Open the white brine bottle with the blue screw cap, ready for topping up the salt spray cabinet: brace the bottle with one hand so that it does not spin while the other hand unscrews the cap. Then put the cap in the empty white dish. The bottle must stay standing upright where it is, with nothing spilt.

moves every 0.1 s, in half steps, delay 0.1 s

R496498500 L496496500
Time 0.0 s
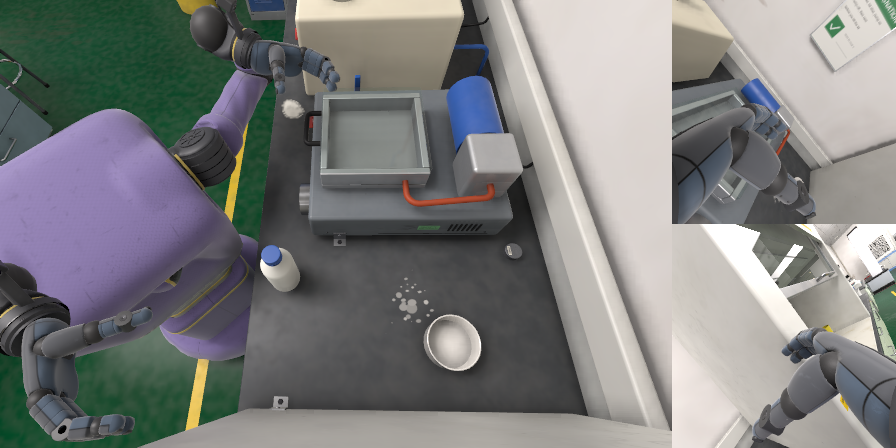C565 R444587252599512508510484402082t517489604i526592607m507592607e358592211 L486599361547510412418469452083t517511604i526408607m507408607e443648432

R496504512498496504500 L494492502506502498500
R495514530498488508500 L490486506516502498500
R495526548496480514500 L486476508526504497500
R496538560493474520500 L482468507536508495500
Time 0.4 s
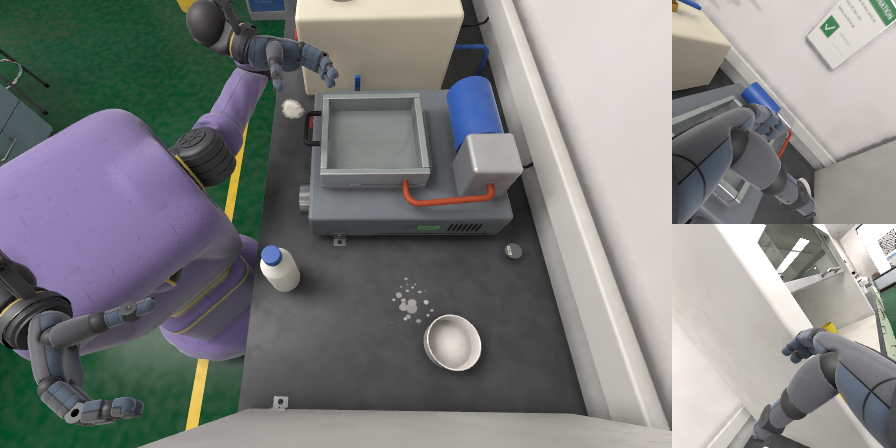C565 R444590257598516514517483403082t517489604i526592607m507592607e359592211 L485597362546517413417474451083t517511604i526408607m507408607e443646432

R498548566493470524500 L480462505544514495500
R500554566493466526500 L480458501548520495500
R504558558493464526500 L482456493548524493500
R509558546493464526500 L482456487546526493500
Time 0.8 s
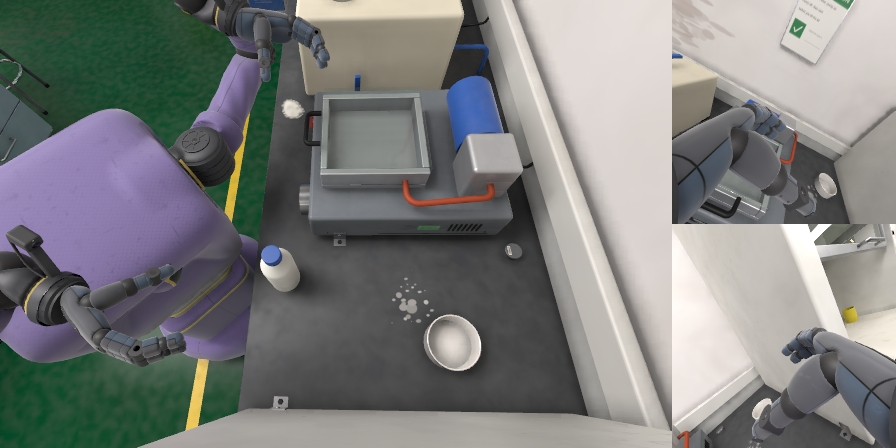C565 R444602271587535535542484411082t517489604i526592607m507592607e362593212 L481590363537544418411493456083t517511604i526408607m507408607e447633432

R511556536495466524500 L484458484544530493500
R513556528495468520500 L487458480542534493500
R515556520497470518500e510534484 L489462474540538493500
R518554513498470516500 L491464470538540491500
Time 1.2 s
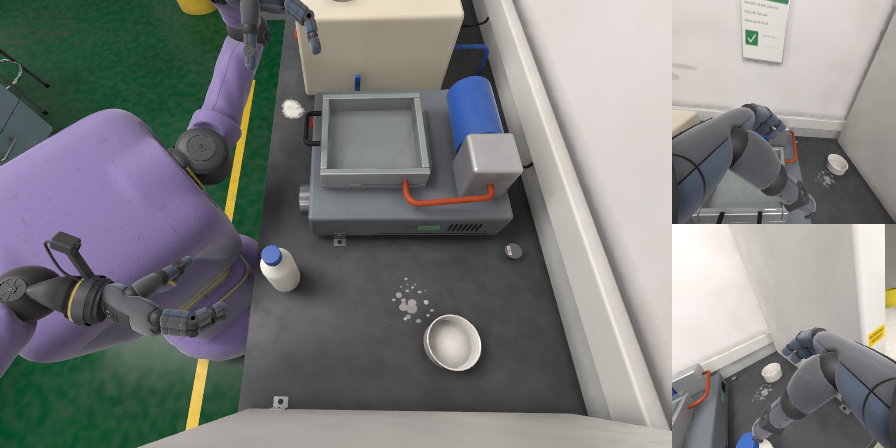C565 R447615279569550553565490425082t517489604i526592607m507592607e366600209 L478582359522568430403509479083t517511604i526408607m507408607e447618429

R518550507498472514500 L495466466534542489500
R518548505500476512500 L497470464532542489500
R516546502500478510500 L499472464530544487500
R516544500500478508500 L501474462528546487500
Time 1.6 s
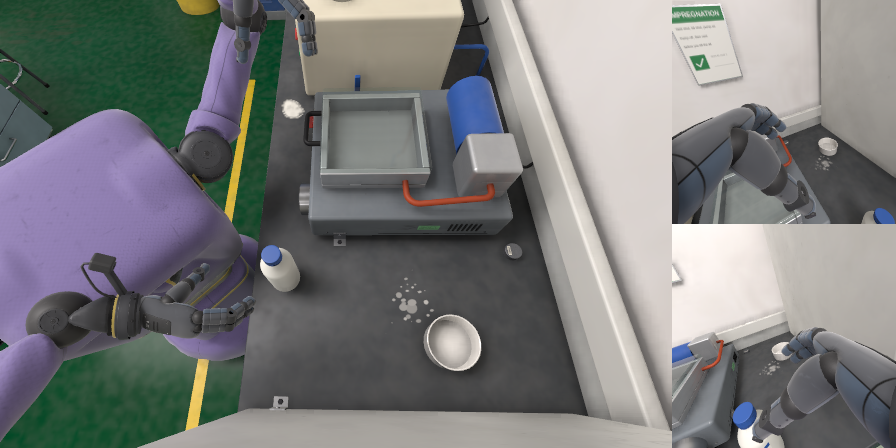C565 R451627281551557564580497439082t517489604i526592607m507592607e368608206 L478576352508584446403518514083t517511604i526408607m507408607e448607424

R516542500500480506500 L505476460526546485500
R514540500500482506500 L507480458525546483500
R512538502500482504500 L509482460521546481500
R512536504502484502500 L509484460521546479500
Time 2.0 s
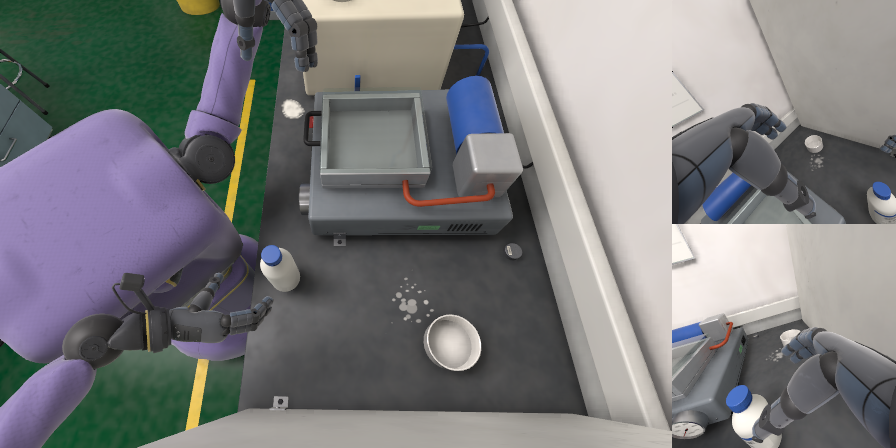C565 R455637282538559571588501452082t517489604i526592607m507592607e370615203 L479572344502593463416522550083t517511604i526408607m507408607e452598417

R510532506502486500500e508522498 L511486460519546477500
R508530508500486498500 L513488462517546474500
R506524510500488496500 L515490466515542474500
R502522512502490498500 L515494470513536474500
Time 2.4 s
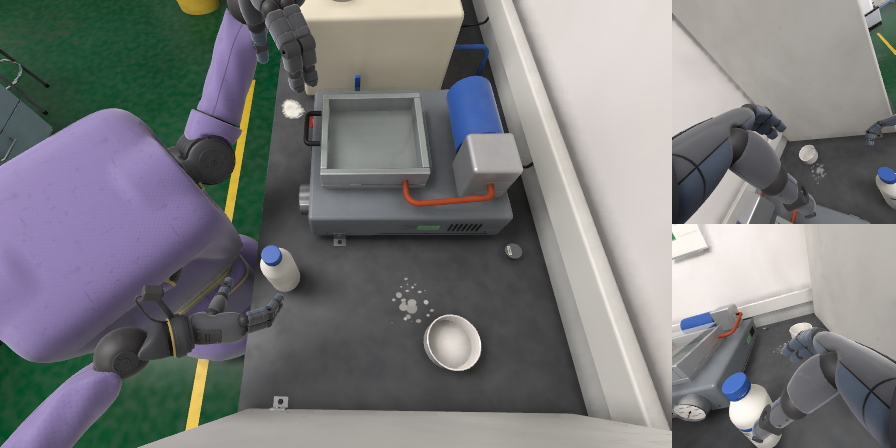C565 R457644283530559575593501462082t517489604i526592607m507592607e372620203 L483570336508596474443526578083t517511604i526408607m507408607e457593411

R500516512502494498500 L511496476511528478500
R500510510500496498500 L504496484506520486500
R498504506 L500496490502512492500
hold
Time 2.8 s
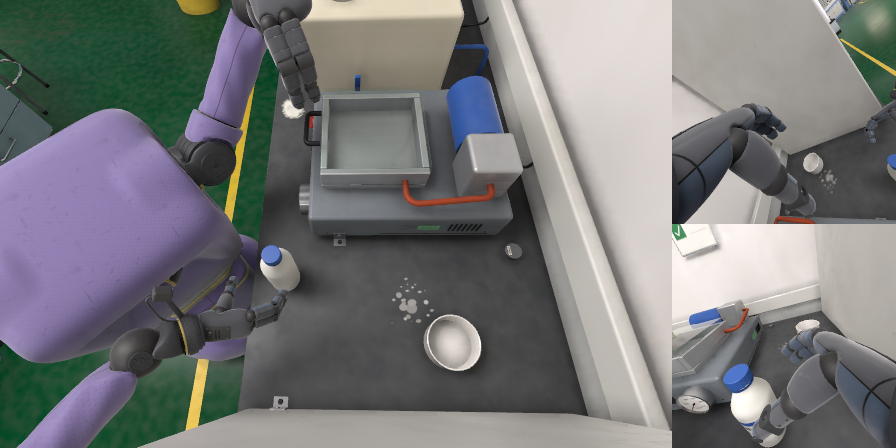C565 R458648286527558577594500467082t517489604i526592607m507592607e374624203 L486569331517596478463526589083t517511604i526408607m507408607e461590407

L498496500
hold
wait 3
R496494500 L492496502
hold
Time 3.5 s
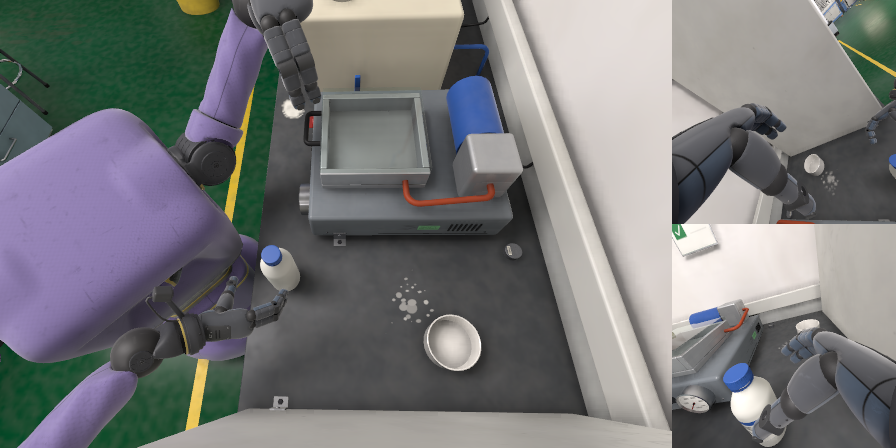C565 R458648286527558577594500467082t517489604i526592607m507592607e374625203 L486569331517596478464527589083t517511604i526408607m507408607e461590406

hold
R496498500 L496496500
hold
hold
L498498500
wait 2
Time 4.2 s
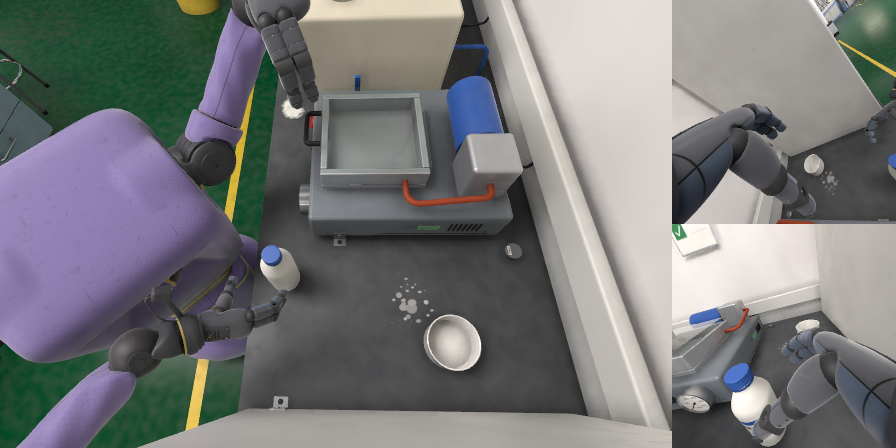C565 R458648286527558577594500467082t517489604i526592607m507592607e374624203 L486569331517596478464527589083t517511604i526408607m507408607e461590406

Re498496502 Le502494504
R498500500e496494504 L496498500e504490508
Re496494504 Le504490508
Re496496504 Le504492508
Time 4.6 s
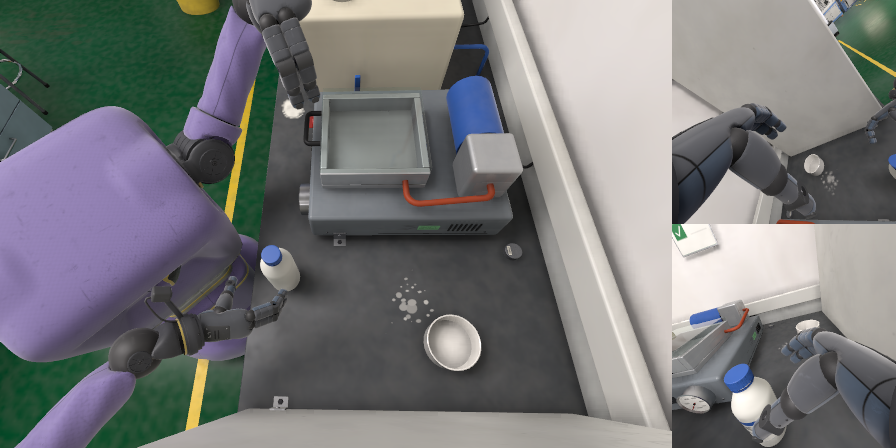C565 R458648285527558577594500467082t517489604i526592607m507592607e373623204 L486569331517596478464527589083t517511604i526408607m507408607e461589408

Re494496504 Le504490508
Re494494506 L498498500e504488510
Re494492506 Le504486510
Re492490506 Le506486512
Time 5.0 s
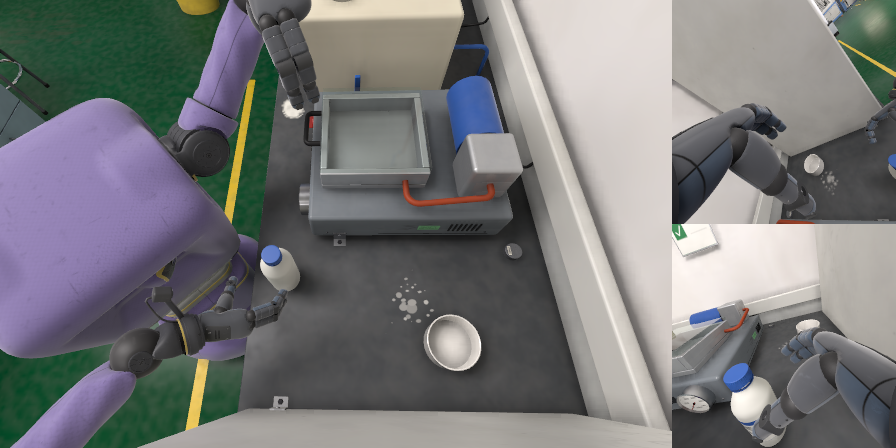C565 R458648286527558577594500467082t517489604i526592607m507592607e372622205 L486569331517596478464527589083t517511604i526408607m507408607e462587410

R496500500e492490508 Le506486512
Re492490508 Le506484512
Re492490510 Le506484512
Re492488510 L498498500e506482514
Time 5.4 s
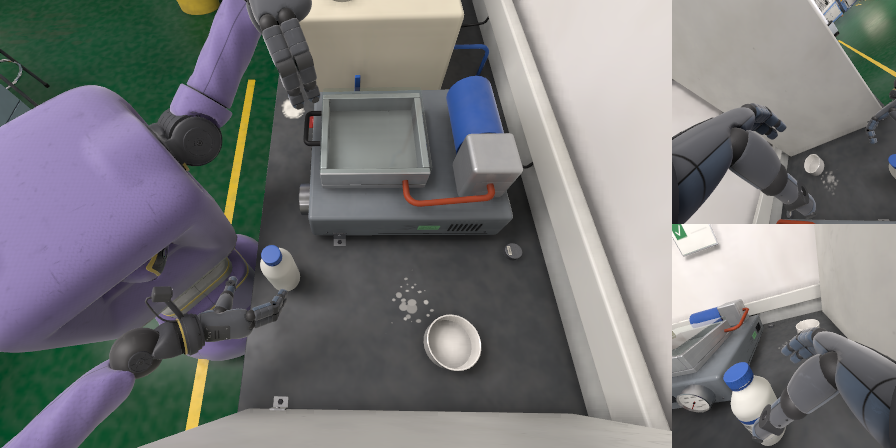C565 R458648286527558577594500467082t517489604i526592607m507592607e371620206 L486569331517596478464527589083t517511604i526408607m507408607e462585414

Re492486512 Le504482514
Re492486512 Le506482514
Re492486512 Le506482512
Re492486512 L498498500e506482512
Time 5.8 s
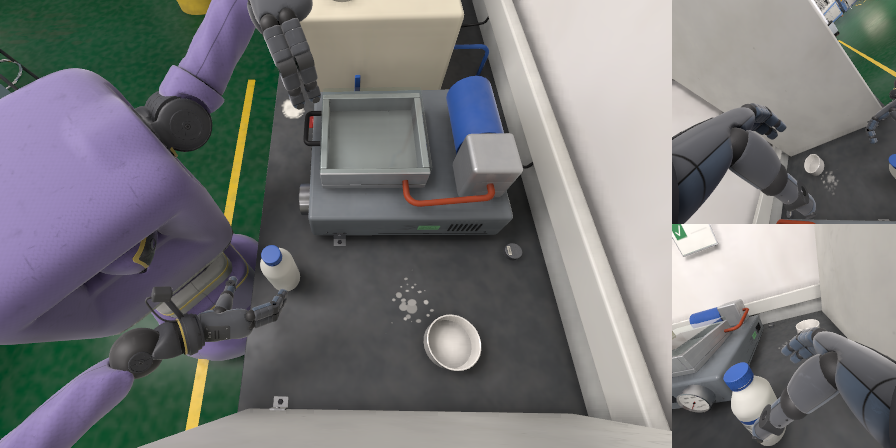C565 R458648286527558577594500467082t517489604i526592607m507592607e369617209 L486569331517596478464527590083t517511604i526408607m507408607e463581417

Re492486514 Le508484510
Re492484514 Le508484510
R496500502e494484514 Le508484510
Re494484514 Le508486508
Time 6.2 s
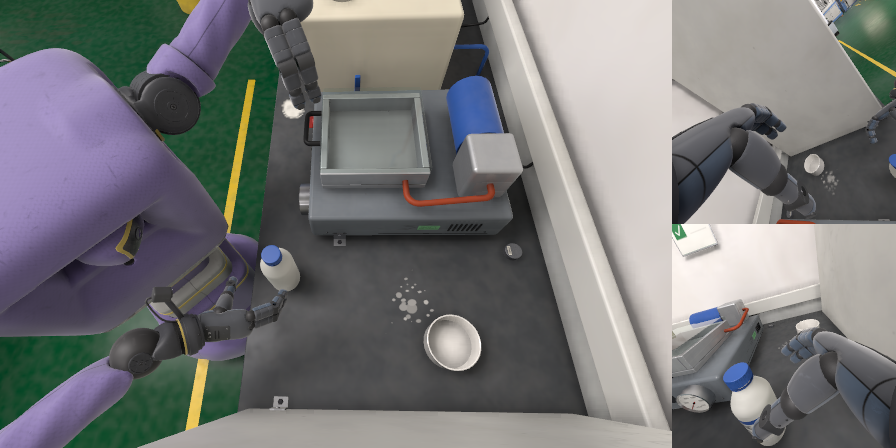C565 R458648285527557577594500467082t517489604i526592607m507592607e367614212 L486569331517596478465527590083t517511604i526408607m507408607e464578420

R496498500e494484514 Le508486506
Re494484514 L498498500e508488506
Re494484514 Le510490504
Re496482516 L498496502e510492504
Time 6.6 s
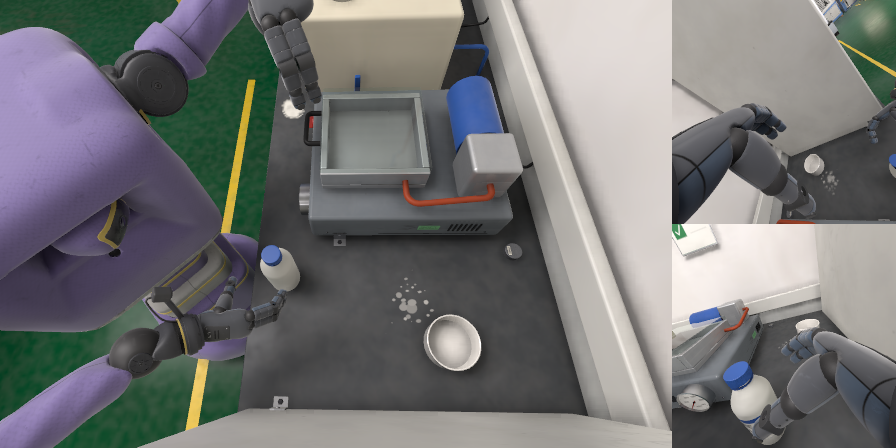C565 R458648286527557577594500467082t517489604i526592607m507592607e365610215 L486569331517596478465527590083t517511604i526408607m507408607e466576422

Re496482516 Le512494502
Re496482516 Le514498498
Re496482516 Le514502496
Re498482516 Le516508492
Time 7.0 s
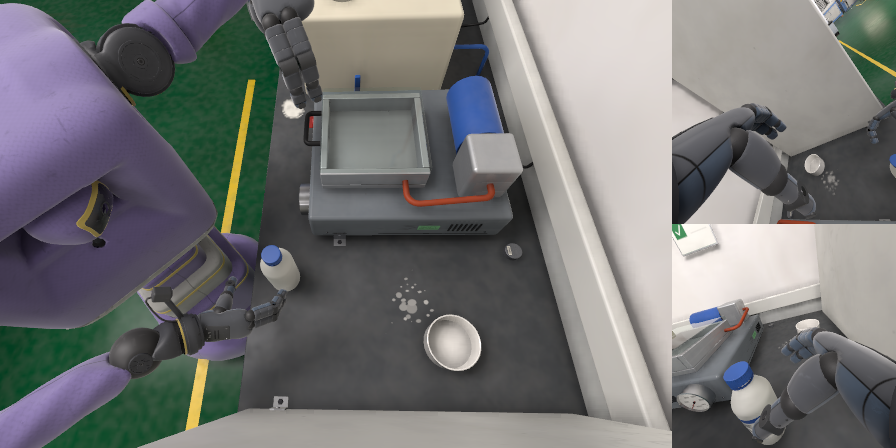C565 R458648286527557577594500467082t517489604i526592607m507592607e364606218 L486569331517596478465527590083t517511604i526408607m507408607e469575423

Re498482516 Le518514487
Re498482516 Le519520483
R496496500e498482516 Le517522478
Re497482518 Le515522476
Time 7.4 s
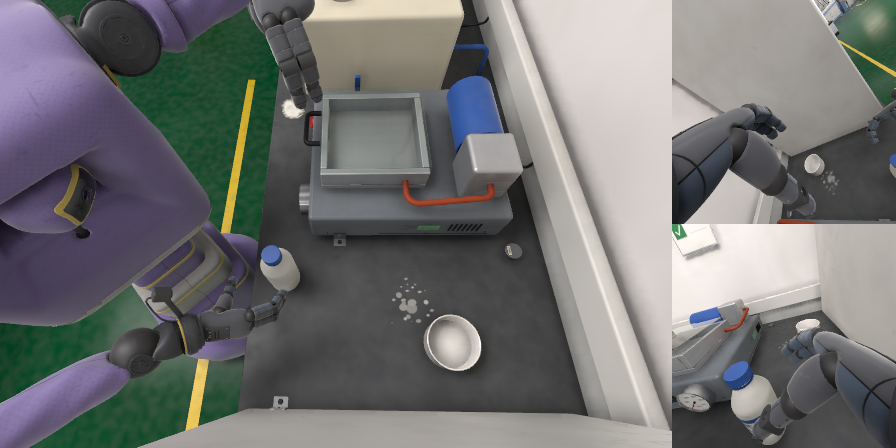C565 R458648286527557577594500467082t517489604i526592607m507592607e363603221 L486569331517596478465527590083t517511604i526408607m507408607e473579420

Re497482518 Le509520478
R496498502500498500500e499482518 L498498502e503514482
Re499482518 Le498508488
Re499480518 Le494506490
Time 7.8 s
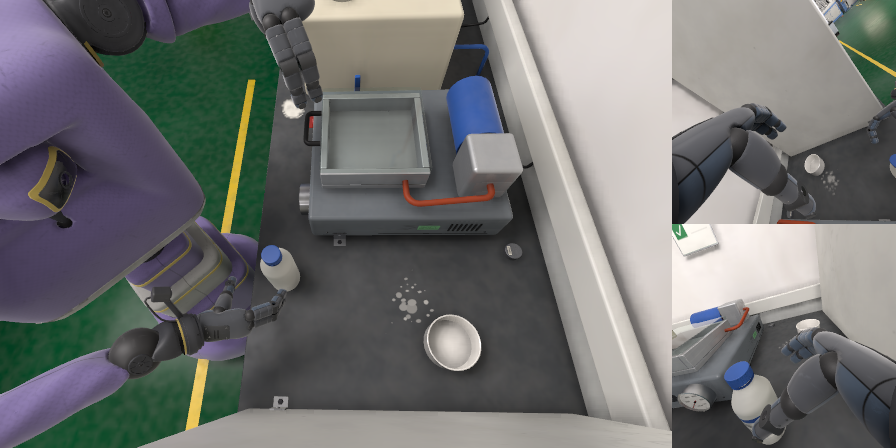C565 R458648286527557577594500467082t517489604i526592607m507592607e362599225 L486569331517596478465527590083t517511604i526408607m507408607e475584415

R496496500e499480520 Le492504492
Re501480520 Le488502494
Re501482518 Le490500496
Re502486514 Le492500496
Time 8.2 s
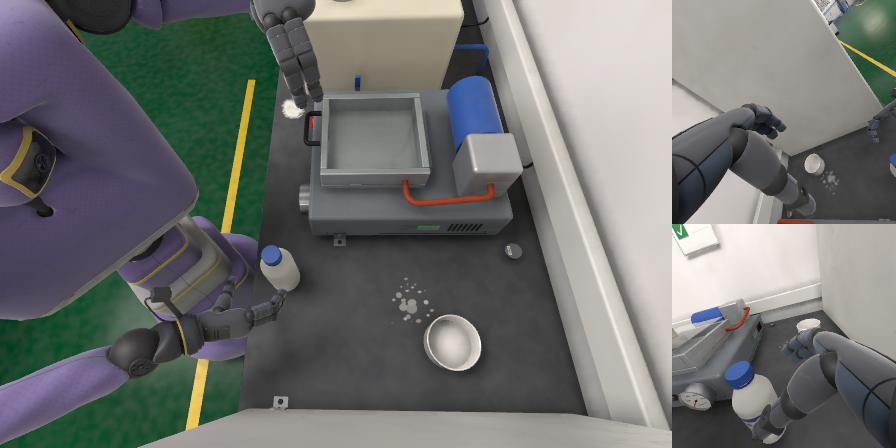C565 R458648286526557578595500467082t517489604i526592607m507592607e362595229 L486569331517596478465527590083t517511604i526408607m507408607e473586413

Re502488512 Le492500498
Re502488510 Le494496498
Re502490508 Le494498496
R496496500e502490508 Le494498498
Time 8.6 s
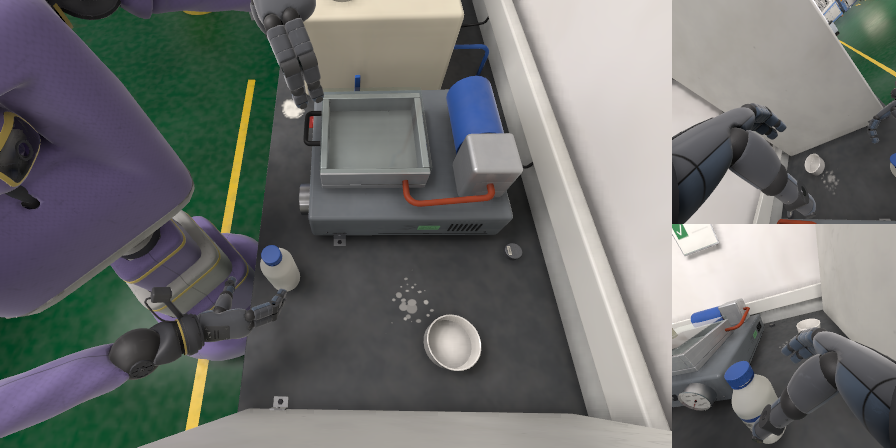C565 R458648286527557578595500467082t517489604i526592607m507592607e362593232 L486569331517596478465527590083t517511604i526408607m507408607e471586413

Re502490506 L498494500
hold
hold
hold
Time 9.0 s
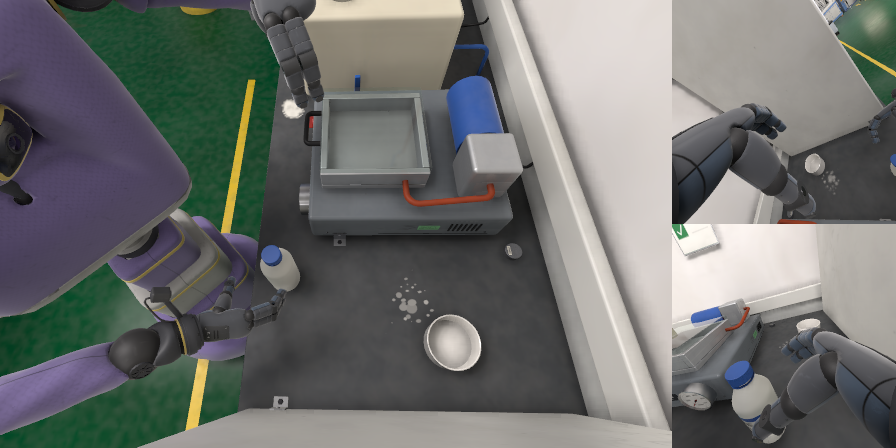C565 R458648286526557577595500467082t517489604i526592607m507592607e363591233 L486569331517596478465527590083t517511604i526408607m507408607e470586413

hold
E498506
E488527
E474558
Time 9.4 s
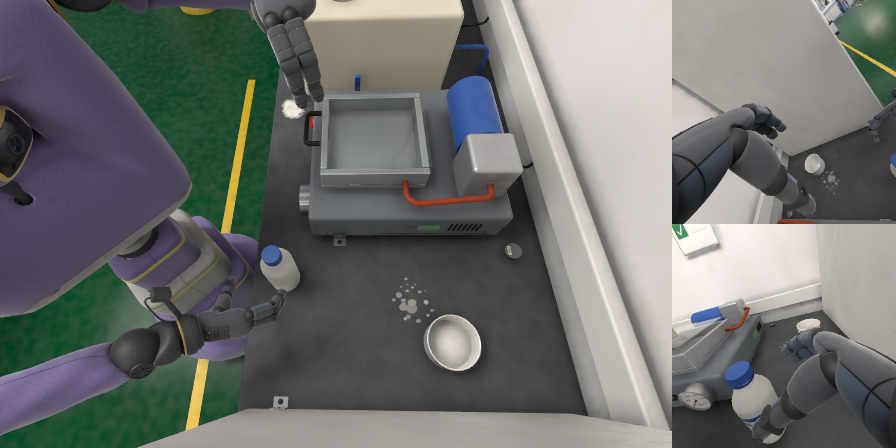C565 R458648286527557577595500467082t517489604i526592607m507592607e363591233 L486569331517596478465527590083t517511604i526408607m507408607e470586413

E461587
E455600
E458593
L496498500502498500500 E470566
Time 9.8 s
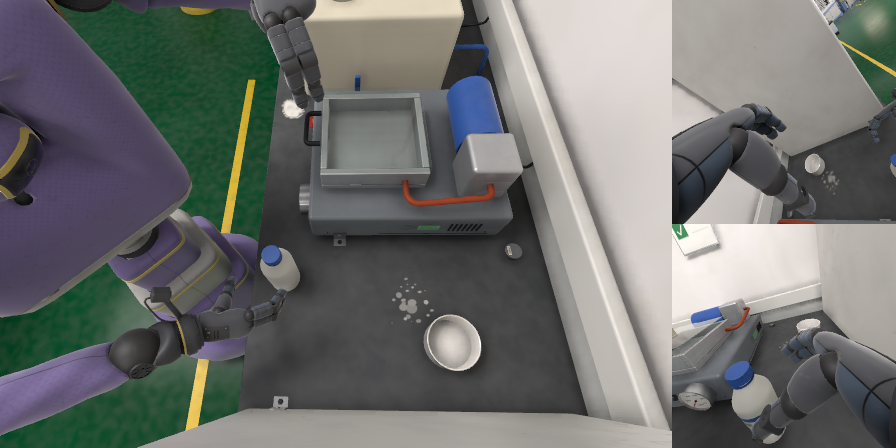C565 R458648286527557577595500467082t517489604i526592607m507592607e363591233 L486569331517596478465527590083t517511604i526408607m507408607e470586413

hold
hold
L496496501
hold
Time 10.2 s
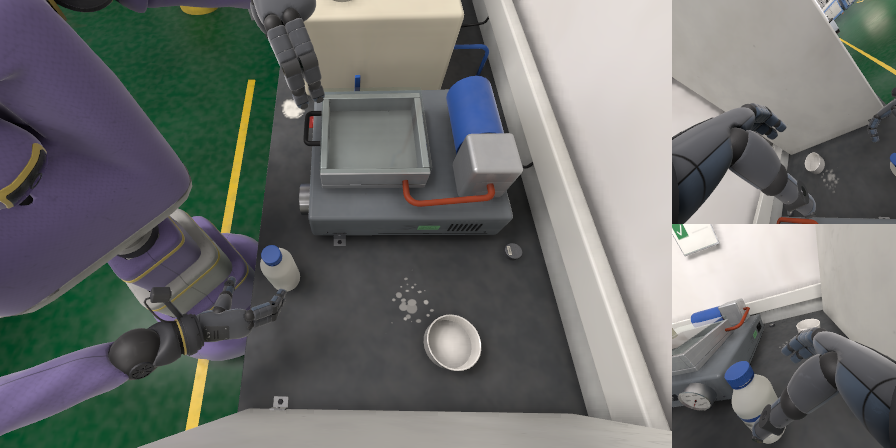C565 R458648286527557577595500467082t517489604i526592607m507592607e363591233 L486569331517596479464526590083t517511604i526408607m507408607e470585413

hold
hold
R496502501498502498500 L490510494500504500500t500498501i500502500m500502500
R496508499 L485528487502506500500t500496501i500505500m500505500
R494516499498502500500 L479546478504508501500t500496501
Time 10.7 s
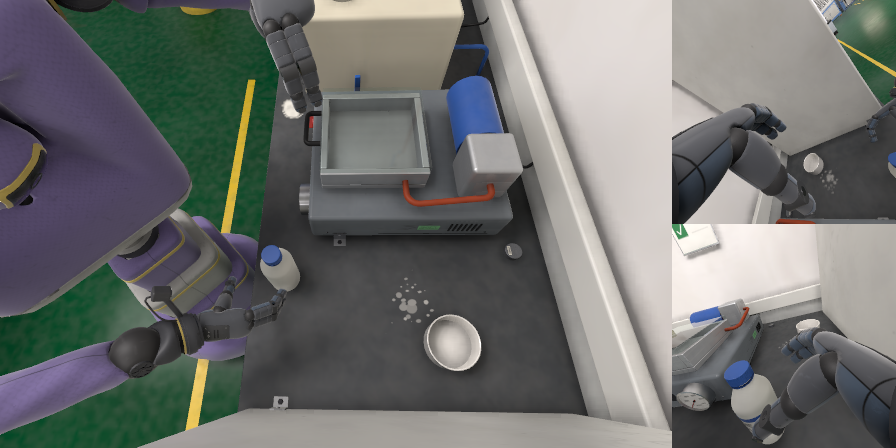C565 R458649286527558577594500467082t517489604i526592607m507592607e362592233 L485571330517596479466526590083t517510605i526409607m507409607e470586413

R494520501498502500500 L475558471505510503500t500495501i500505500m500505500
R497522503498504500500 L475562469507512503500t500494501i500502500m500501500
R497520505498504500500 L475564471507514503500t500487502i500507501m500503501
R497520507498502500500 L473564471507514503500t500496501i500503500m500502500
